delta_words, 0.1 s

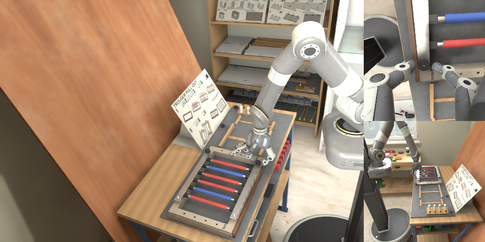R 221 1114 1200, -3 100 3, -84 -4 55, 32, tips 0 -29 175, 30 122 159, 0 26 178, -30 123 159. Base. Camera 2060, -7 58 81, 99 12 0

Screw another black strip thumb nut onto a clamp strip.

R up 24 away 3 ccw 1 open 1t500500500i500503498m500500500r500502498 B500500500
